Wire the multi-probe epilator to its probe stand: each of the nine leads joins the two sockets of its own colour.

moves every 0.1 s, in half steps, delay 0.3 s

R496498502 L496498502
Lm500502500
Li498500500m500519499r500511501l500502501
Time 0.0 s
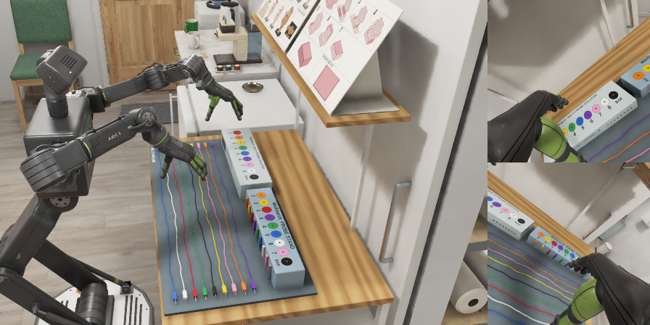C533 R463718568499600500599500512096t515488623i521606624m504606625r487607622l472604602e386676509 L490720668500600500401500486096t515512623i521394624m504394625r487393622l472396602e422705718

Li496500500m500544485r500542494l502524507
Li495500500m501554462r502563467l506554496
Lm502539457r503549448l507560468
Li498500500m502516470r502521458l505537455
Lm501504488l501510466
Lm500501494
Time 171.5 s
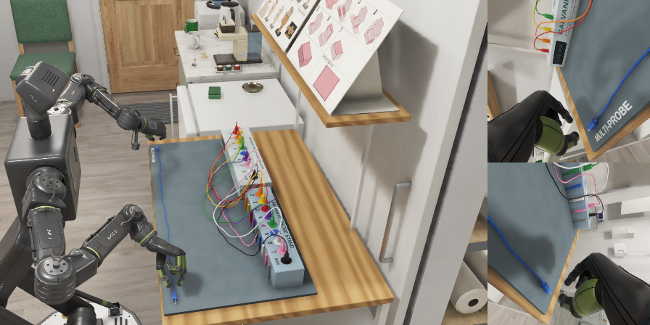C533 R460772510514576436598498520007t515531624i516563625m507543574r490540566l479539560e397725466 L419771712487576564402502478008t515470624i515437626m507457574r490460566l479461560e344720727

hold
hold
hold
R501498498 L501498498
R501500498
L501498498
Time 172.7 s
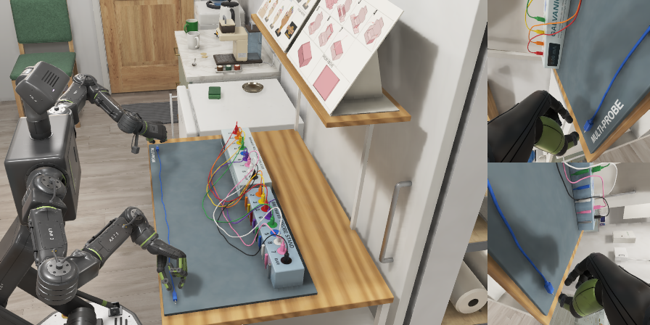C533 R460774510514574434598500522007t515531624i516563625m507543574r490540566l479539560e398726467 L419773712487575565402500481008t515470624i515437626m507457574r490460566l479461560e347721727

R497536501471500493500 L499536494527502505500
R499526502479500496500 L500526496521502504500
R499514502489500498500 L498514499511500502500
R497506501 L496508500
R496510500 L496510500
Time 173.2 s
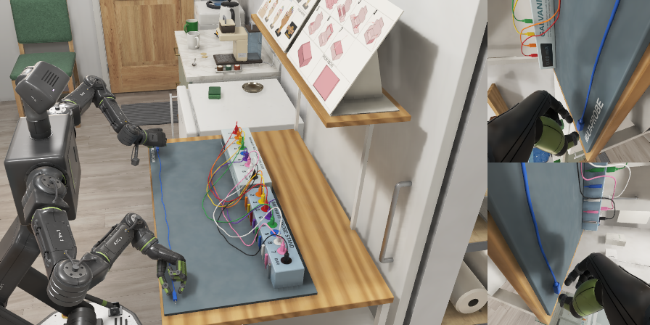C533 R460779510517561423598500522007t515531624i516563625m507543574r490540566l479539560e405732471 L418779711485562577402500481008t515470624i515437626m507457574r490460566l479461560e357723726

R496512500 L497510501
L500506500
hold
hold
Rt500504500i500496500 L498502499t500496500i500505500
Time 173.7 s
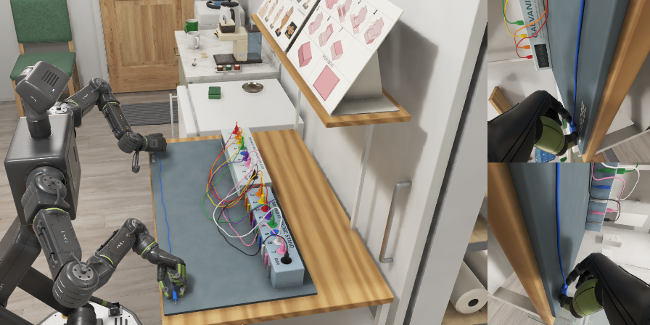C533 R460783510518557420598500522007t515531624i515563625m507543574r490540566l479539560e407735472 L418782711485558580402500481008t515470624i515437625m507457574r490460566l479461560e360725725

R500500500 L498500499
R498498499t501505500i501495500 Lt500496500i501506500
Rt501504500i501494500 Lt500496500i501508499
Rt500504500i501494500 Lt500496500i501508499
R498498499t500504499i501494498 L494500501t500501500i501508499
R499484497503502499500t502514495i503484494m500500498r500500498l500501498 L494488501497498498500t501491497i502514495m500500499r500500499l500500499
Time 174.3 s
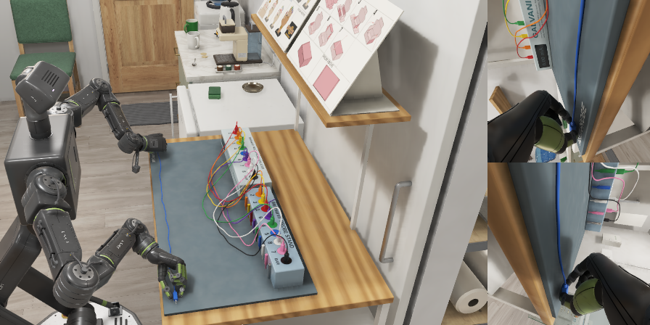C533 R460783510518557420598500522002t515535624i515561626m507543574r490540566l479539560e406735472 L419782711485557580402500481003t515466624i515439627m507457574r490460566l479461560e360725725

R499466497509506496500t503524489i505475488m500500497r500500497l500500497 L496472502494494494500t502480492i504524489m500500497r500500497l500500497
R497442498517510492500t502520492i503480492m500500497r500500497l501500497 L499448502489488488500t503474489i504523488
R500426500524514489500t501511496i502488496m500500497r500500497l501500497 L500432500483484482500t503482494i501515494m500500497r500500497l501500497
R516420508526518488500m500500497r500500497 L511424498482482477500t505487496i497511496m500500497r500500497
R535426520527520487500m500500497r500500497l500500498 L525428494480480475500t507487496m500500497r500500497l501499498
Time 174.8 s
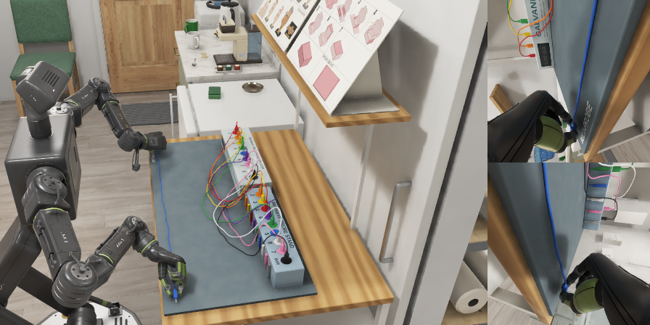C533 R460780510517559421598498520000t515537624i516558625m507544572r490540564l479539558e406733472 L418779711485560579402502480000t515466624i518444626m507456573r490460565l479461558e358724726

R552436530527520487500m500500497r500500497l500500498 L544438490479480477500t506487496m500500497r500500497l500500498
R561446534529520488500 L556448486479480477500m500500497r500500497l500500498
R565452536530520486500t502512496m500500497r500501498l500501498e551502535 L564452481480480475500e555476492
R564456538528520485500e553498540 L564456481480480475500t501487496m500500497r499499498l500499498
R564456538528520485500m500500497r500501498l500501498 L562458480480480475500
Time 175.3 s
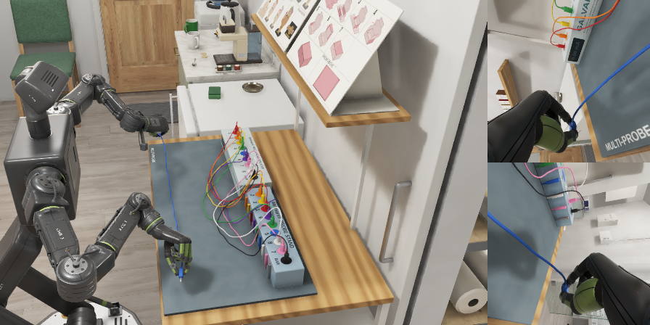C533 R468760515513577437599483499000t515536624i516558626m507544567r490540559l479540554e413730475 L425761709487577562410517460000t516465624i516443626m507456567r491460560l479460554e360719725

R564458538528520485500 L562462480478480474500
R563460540528518485500 L564464481478480474500m500499498r500499499l500499499
R563462542528518485500m500501499r499501499l500501499 L565466480480480475500
R565464543528520485500 L566470478480480475500
R565468543528520485500t501514495i502487495r499502499l500501500 L566474478480482475500r500499499
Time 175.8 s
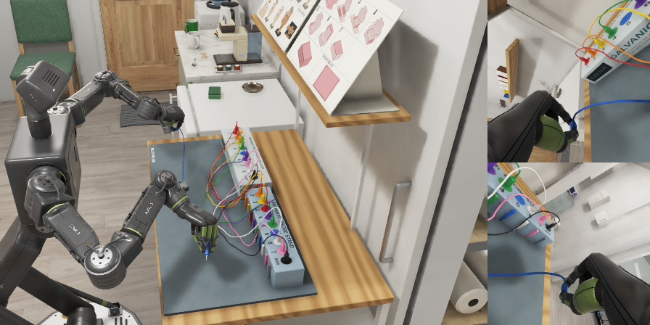C533 R485750526513589456594475477000t515536624i516558626m507544564r491541557l478541551e424730484 L442751704495589546423526441000t516465624i516443626m507456564r490459558l479459552e372715722

R564472545528518485500t501512496i502488496e538494555 L566478478480482475500e546492477
R563474547528518485500t501514495i502487495e536490559 L566482478480480475500t502486495i503515494r500499499
R562478548528520485500t502516494i503484494 L567484476478480474500t501487495i502513495r500499499
R562482551528520485500t503519492i504481492 L568490475478480474500t502485495i503515495
R563486550528520485500t503522491i504479491 L568496475480480475500t502483494i503517494
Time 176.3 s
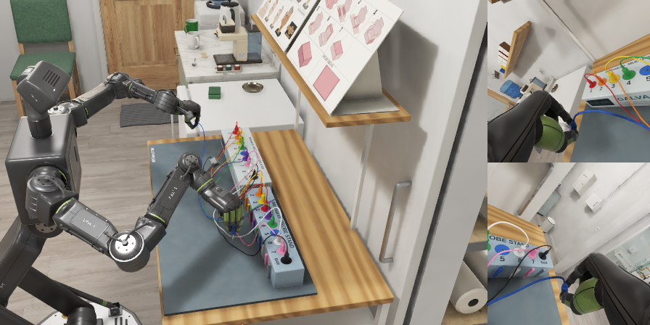C533 R503742539519596478584473453000t515536624i516558626m507545563r490543556l478542551e435730499 L461745698509596528442528424001t516465624i516443626m507455563r490458556l478458551e385713716

R565486546528520485500t504524490i503476489 L568498475480482475500t502486495i502515494
R570490539528518485500t505525489i501473487 L567502473480482475500t502483494i502518493
R572498532528518485500t507525489 L567506473478480474500t503480492i503520491
R565520520528520485500i504474487 L565514475478480474500t503478491i504523490
R554542513530520483500t508526488e504516531 L563518479478480474500t504475490i501526488e537518460
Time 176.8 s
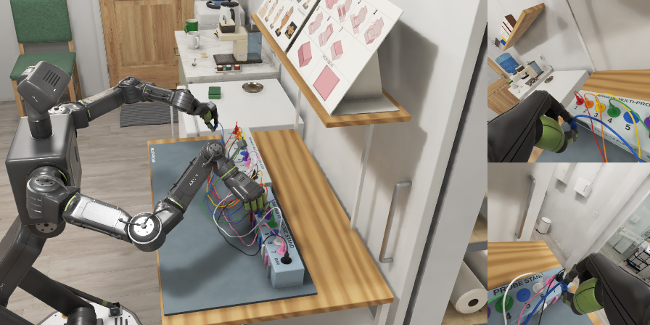C533 R522738553529596499570479432000t513538623i520558626m507545563r490543556l478542551e443729517 L481743691527596512463522410000t516464624i517443626m507455563r490457556l478458551e398715707

R528556501530520483500 L549528486480480475500t507474489i500528486
R505558496528520485500 L530536493480480475500t508473488i504528486
R494548494525516487500t505523490i503477489 L514534500483484478500t508476490i505524489
R492534497518512490500t504515495i501485494 L506526502487488483500t506484494i503516494l500500499
R494516498510508495500t504511497i500488496 L501514503492494490500t505487496i502512496
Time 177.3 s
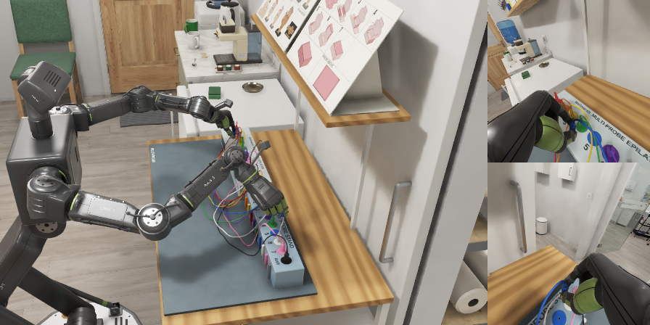C533 R538747559544587520552493415000t515538624i517558625m507545563r490543556l478542551e445735526 L500749685548587500487507401000t514464624i516444626m507455563r490457556l478458551e408722697

L500504500497498498500t502487496
Rt503512496i502489496
R498498499t500513495i503486495 Li502513495
hold
hold
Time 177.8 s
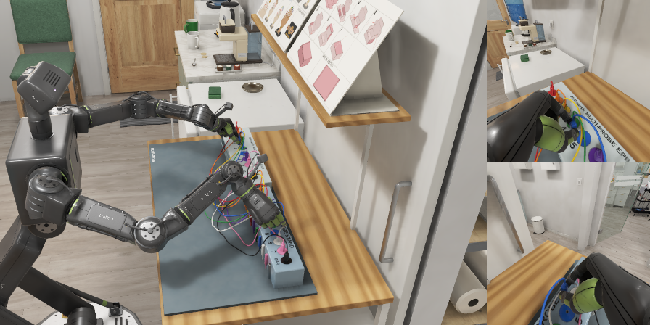C533 R538753559551582526545500411000t517536624i516558626m507545563r490543556l478542551e443739525 L502754685557582497495500400001t517464624i516443626m507455563r490457555l478458550e407726697

R496496500 L496496500
hold
L496496500
hold
hold
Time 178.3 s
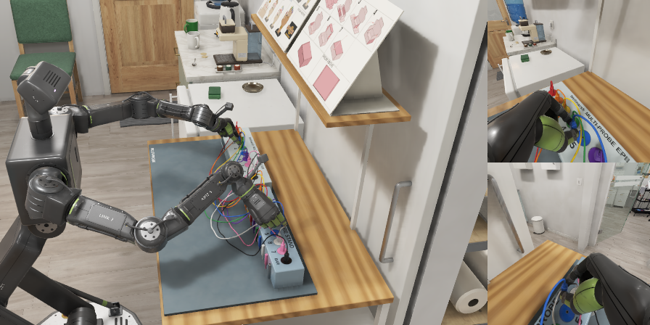C533 R538753559551582526545500411000t515537624i517558626m507545563r490543556l478542551e443739525 L502754685557582497495500400001t517465624i516443626m507455563r490457555l478458550e407726697

R487508506 L501506503
R478518512 L504514505
R477520514 L510518499t500487495
R481516512 L514514492
R487510506 L517508487
R492508502 L519502488t500488496i503515494
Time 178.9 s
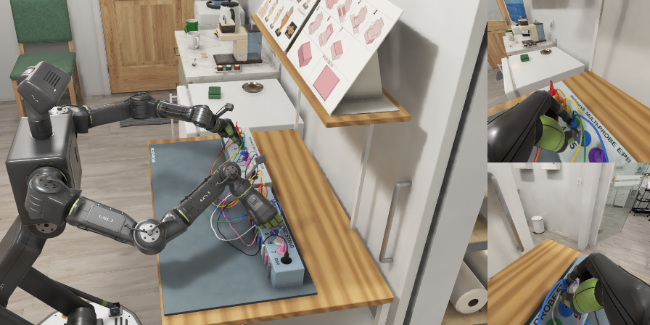C533 R535756560551582526545500411000t515537624i517558626m507545563r490543556l478542551e442742524 L503756685557582497495500400001t517465624i516443626m507455563r490457555l478458550e408727696

R496510500 L513500491
R497512501 L505498496
R497512501 L498502499
R497512501 L497508501
L497514501e501500498
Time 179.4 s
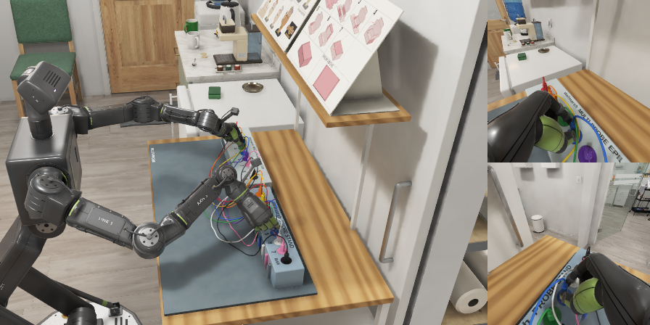C533 R533759562551582526545500411000t515537624i517558626m507545563r490543556l478542551e442744524 L508758683557582497495500400000t515465624i517443626m507455563r490457555l478458550e411728692

R498506499t501515495i501483494 L498514499
Rt502518493i502480492 L499510502
Rt502521492i503478491 Lt502484495i502517494l500500501
Rt502523490i504476489 Lt502482494i503520492
Rt503526489i504473487 Lt502479492i503522490
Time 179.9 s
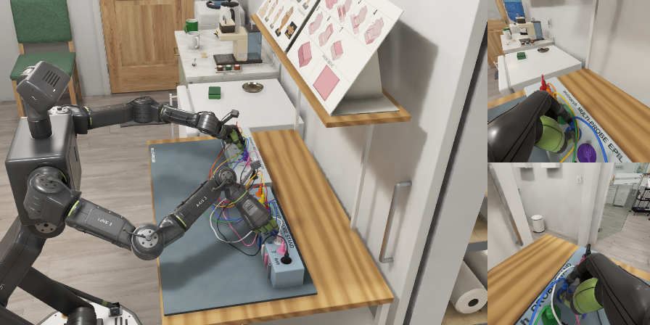C533 R533761562552582526545500411000t516537624i517558626m507545563r490543556l478542551e441745523 L508760683558582497495500400001t515465624i517444626m507455563r490457555l478458550e411728692

Rt503527488i502472486 Lt503476491i505525489
Lt503474489i506527487
R498508499 L497506498t503472488i506528486
R497520501 L497518498
R497532501 L497528498
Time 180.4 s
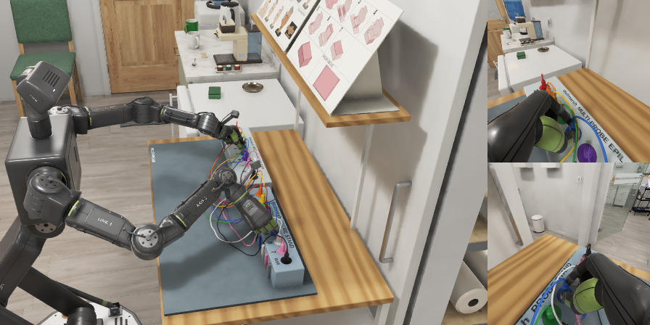C533 R533761562552582526545500411000t515537624i517558626m507545563r490543556l478542551e441745524 L508761683557582497495500400000t515465624i516444626m507455563r490457556l478458551e411728692

R499526502 L498528499
hold
R501522503 L501524498
hold
R501520503t503526489i505473487 L501522498
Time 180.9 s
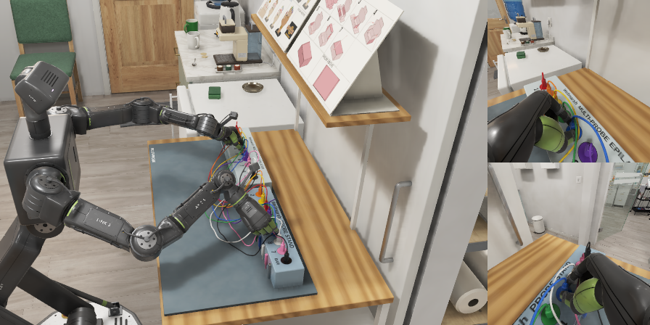C533 R533762562553581526545499411000t516537624i516558626m507545563r490543556l478542551e441747524 L508762683559581497495500400000t516465624i516444626m507455563r490457556l478458551e411729692

R501510503t502518493i503480492m500500502r500499502l501499502e501494498 L501512498t501480493i504520491m500500502r500501502l501500501
R501504503t500505498i501494497m500499504r500499504l501499503 L501504498t499494498i501505497m500501504r500502506l501501503
R501502503t500496501i500502500m499499510r500498508l501498507 L501502498t499502500i500496499m499501510r500503507l501502507
R499500502t500496501i499503500m499499506 L498500499t499503500i500495500m499501506r500501507l500501504
R497488501t500496500r500500504 L498490499m500500503
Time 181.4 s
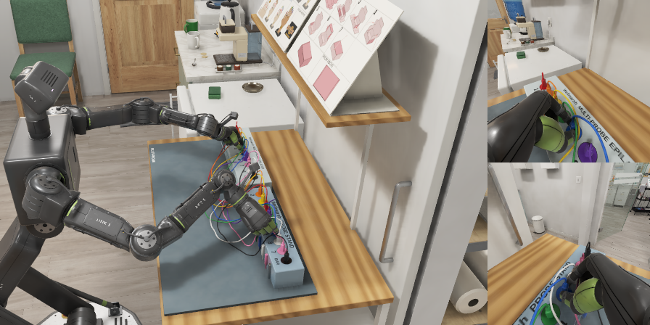C533 R533762562552581526545500411000t516537624i516558626m507545564r490542557l478541552e441745523 L508761683558581497495500400000t516465624i516444626m507455564r490458557l478459552e411729692

R496472500m500500502r500500502l500499502 L498474499i499498501m500500502r500500502l500500502
R496464500t500499500r500500502 L497466498r500500502
R497470498m500500502 L498470496m500500502
R498482499t500501500m500500502 L499482497i500501499m500500502
Ll500501501
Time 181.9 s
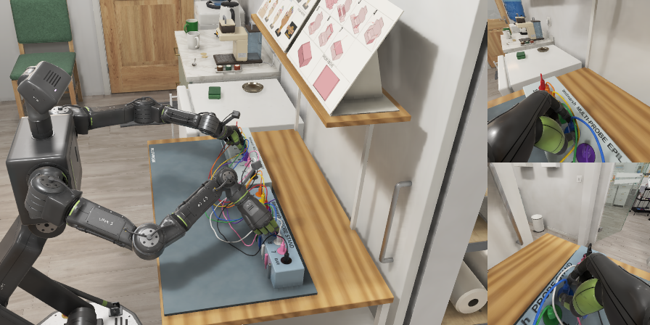C533 R533761562551582526545500411005t515532624i516561626m506543571r490541565l479539558e441744523 L509760683557582497495500400005t515467624i516439626m506457571r490460565l478460557e411728692

L498498499
R497498501 Lt500499500i500502500
Lt501491498i502509498m500500498r500500498l501500499
Rt500504500i501495500 Lt502484495i503515495m500500497r500500497l501499497
Lt501488496i502511496m500500497
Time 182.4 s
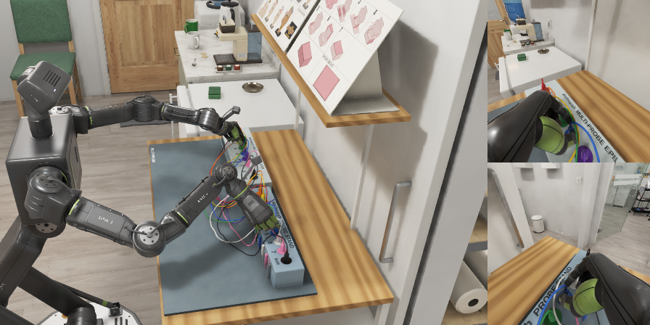C533 R533757562551582526545500411005t515533624i516561626m506543574r490541566l478539559e442743524 L509756682557582497495500400005t515468624i516439625m506457574r490460566l478461559e411726691

Rt500504500i501494500 Lt500498500i500502500m500500497r500500497l501499497
Rt500504500i500495500 Lt500502501i499498501m500500497r500500497
Ri500494499 Li499499500m500500497r500500497l500500498
Rt499500500i500498499 L497498501t500499500i500501500m500500497r500499498l500500498
Rt500505499i501493498m500500499r500500499l501500499
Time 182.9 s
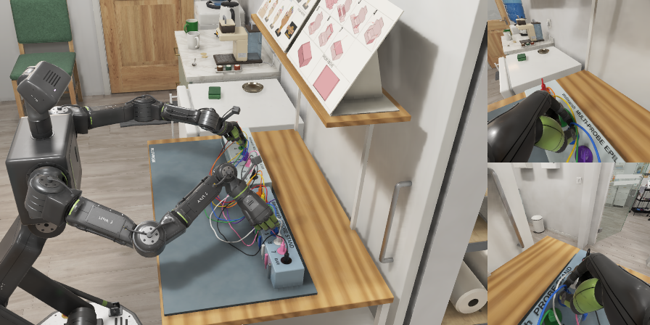C533 R533757562551582526545500411000t515536624i517557626m506543574r490541566l478539559e442743524 L509756682557582497495500400000t516461623i517446624m506457571r490460563l479460556e411726691

Rm500500497r500500497l501501498 Lm500500499
R497502501l501500497 L497504501t500498500i500502500
R497516501t500506498m500500497r500500497 L497518501i500502499l500500501
R499528502i501493498m500500497r500500497l500501498 L500528500i500503499
R503534502m500500497 L503532499t499497499
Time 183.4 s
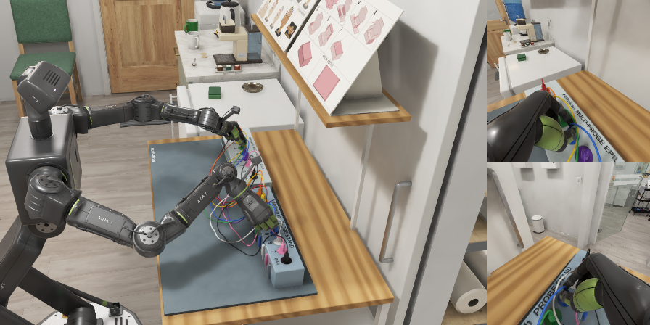C533 R533757562551582526545500411000t515537625i516554626m506543573r490541565l479539558e442743524 L509756682557582497495500400000t516462623i517445625m506456567r491459560l479460554e411726691

R506540502r500501498l500501499 L504536500
R504540498l500500499 L503536502
R500538496 L498532503
R494534498 L491528499
R490524501 L489524498
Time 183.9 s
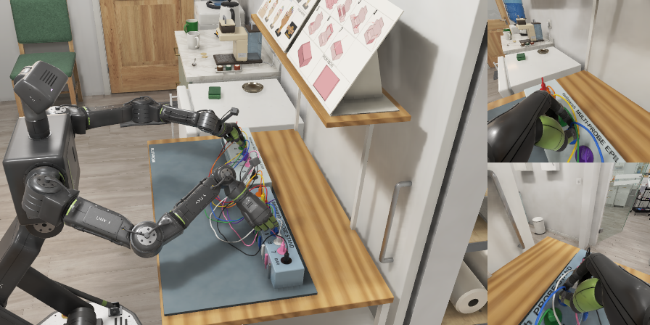C533 R533758562553580526545499411000t517536625i517552626m506543568r490541561l479540555e442744524 L508758682559581497495500400000t517462624i517446624m506456567r491459560l479460554e412728691

R495512504 L497512498
R498504506 L499502497
R497504505
hold
hold
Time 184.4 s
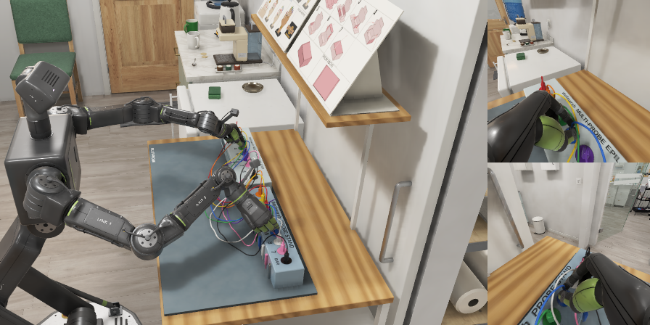C533 R533759561553581526545500411000t518536625i517553626m506543568r490541560l478540554e441744523 L509758682558581497495500400000t518463624i517446624m506456567r491459560l479460554e411728692

R496504502m500501499 L496502500e500494500
R496502502t499503499i501497499m500501500r500500501l501500501 Lt499500500i500499500m500500501r499500501
Rt498496500i499506500m500500504r500500502l501499502 L496500500t498506501i499492501m500499503r499500502l500500502
R494498501t498489500i498515500m500500506l501498503 L494498498t498512501i498487501m500500504r500502504
R488490497501498498500t498488500i498515499m500500505r500500502l500498503 L488488500499500497500t499512500i499487501m500499504
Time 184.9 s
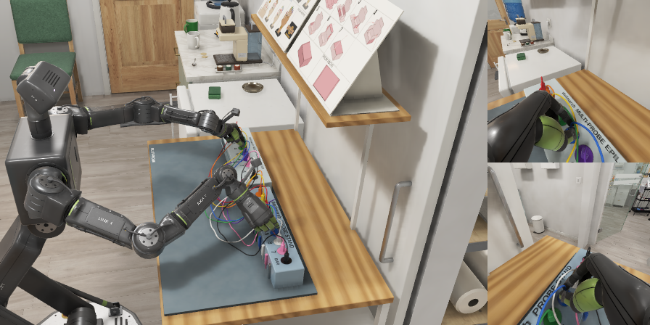C533 R533759562552582526545500411000t517537625i516553626m506544568r490541560l478540554e442744524 L509758682558582497495500400000t517462624i516445625m506456567r491459560l479460554e411727691

R479476492500498493500t500491500i499512499r500500502l500500502 L478474501503502492500m500500502r500501503l500500502
R465456485501498484500t500496500i500505500r500500502e487502456 L461456501505502484500m500500502
R447442483503496476500i500501500r500500502l500501501 L442444501505504477500t500501500l500500502
R420454487505494470500l500500501 L419456501507506471500m500500502r500499501
R402480497504492467500r500499501 L401480499509506468500e430516565
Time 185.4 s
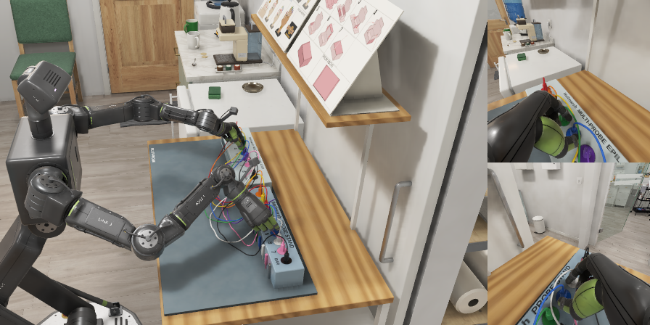C533 R531757561553581526546499411016t515525625i515568625m506544574r490541563l479538558e441744521 L507756682559581497494501400016t515474624i515432626m507456572r490461564l478460557e410727694

R396512503504494467500r500499501 L398512497509506468500m500501501l501501501e423526562
R406538507504494467500 L405540497509508468500e428534547
R432558507505494465500 L431560497509508468500e440544531
R458566502506492468500 L458568495508506469500e456556513
R478560498505494473500 L480560494507506474500e468560501
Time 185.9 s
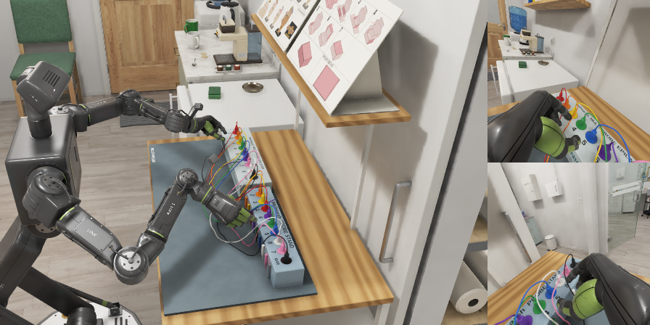C533 R511749559571563532549489413018t515524625i515570625m506544574r490540565l478539559e431752504 L486748682578562499491510401017t515476624i515431626m507456574r490460566l478460559e393729710

R488544497504496479500 L489542495507504478500e476552497
R494524498501496487500 L494522498503502488500e486532496
R496506500500498496500
hold
L497498501
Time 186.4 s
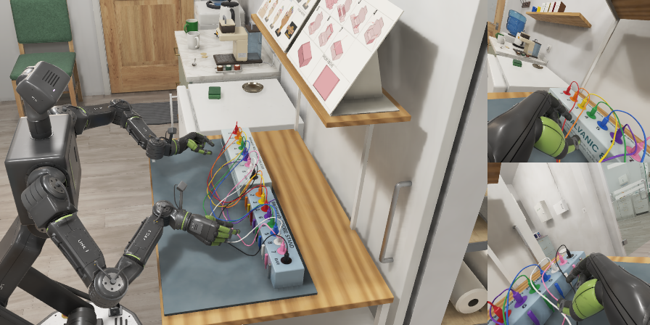C533 R500764560583539539549480415018t515524625i515570625m506544574r490540566l478539559e416762494 L475763681592539498489521403017t515476624i515431626m507457574r490460566l479461560e381744714

hold
hold
hold
hold
hold
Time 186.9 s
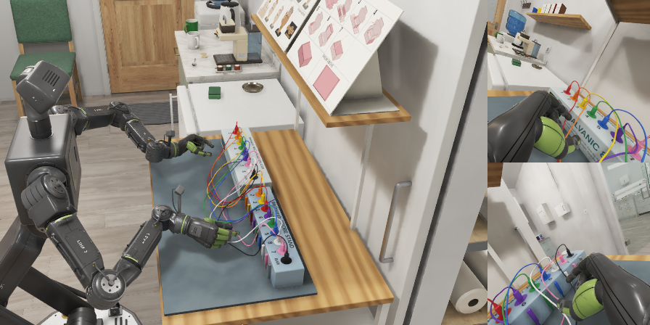C533 R500764560583538539549479416018t515524625i515570625m506544574r490540566l478539559e416762494 L475763681592538498489521403017t515476624i515431626m507457574r490460566l479461560e380744714

hold
hold
hold
hold
hold
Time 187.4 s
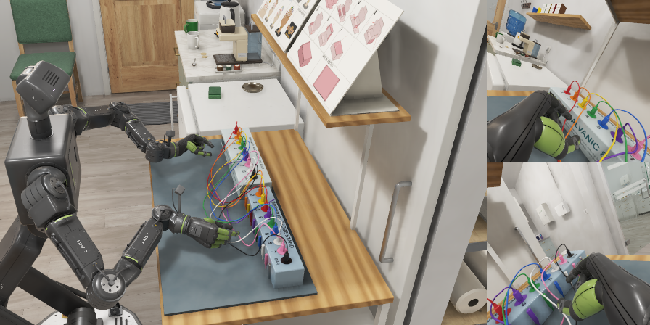C533 R500764560583538539549479416018t515524625i515570625m506544574r490540566l478539559e416762494 L475763681592538498489521403017t515476624i515431626m507457574r490460566l479461560e380744714

done
